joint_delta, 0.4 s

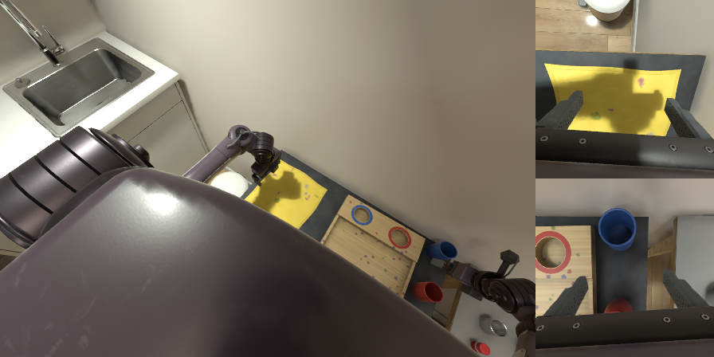R joints -1 26 13 79 -51 -50 35, 485 -404 110, 34 3 -94, 8 -100 0, 101. L joints 0 21 -1 85 -57 -65 -35, 444 279 92, 14 -1 -99, 99 -6 14, 110. Torso joints 930. Base. Camera 106 37 841, 37 27 -89, 58 -81 0

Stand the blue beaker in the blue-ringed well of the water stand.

R601494441393548500463494 L501500500499500500500500 B500500500
